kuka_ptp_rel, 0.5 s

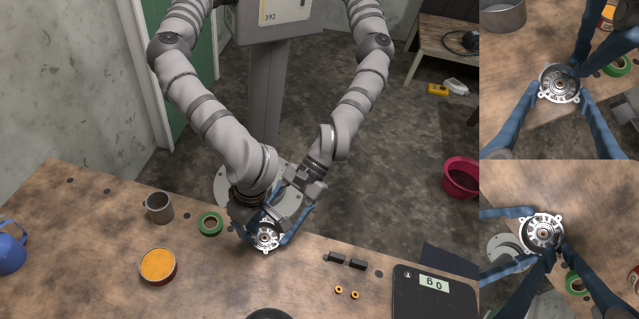R joints 90 31 -99 51 -115 99 -44, 692 -316 42, 0 0 -100, 56 -83 0, 11. L joints 75 -10 -88 41 -100 44 -31, 692 -253 23, 32 -65 -69, -90 -44 0, 67. Camera 1021 -443 727, -61 19 -77, 30 95 0

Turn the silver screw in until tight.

R: PTP_REL {A1 -1.28, A2 0.23, A3 3.13, A4 0.20, A5 -3.31, A6 1.67, A7 20.24}
R: GRIP(0.0)
L: GRIP(57.8)
